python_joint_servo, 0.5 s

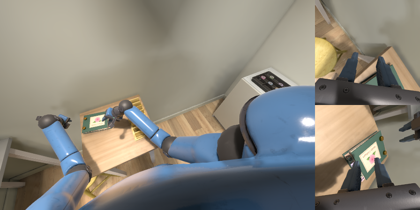R joints -29 18 87 30 -70 48, 538 162 926, 24 67 -70, 25 66 71, 32. L joints 21 21 83 0 -76 -154, 628 429 890, 45 17 -88, 68 -70 21, 42. Torso joints 706. Base. Camera 97 -25 1620, 52 -20 -83, -36 -93 0
right.servo_j([-0.514, 0.315, 1.515, 0.520, -1.226, 0.842])
right.gripper.move(0.032)
left.servo_j([0.371, 0.364, 1.454, 0.001, -1.319, -2.692])
left.gripper.move(0.042)
torso.move(0.706)
base.move(0.000, 0.000, 0.000)

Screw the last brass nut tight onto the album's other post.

right.servo_j([-0.502, 0.226, 1.716, 0.499, -1.333, 0.899])
left.servo_j([0.424, 0.218, 1.689, -0.013, -1.229, -2.650])
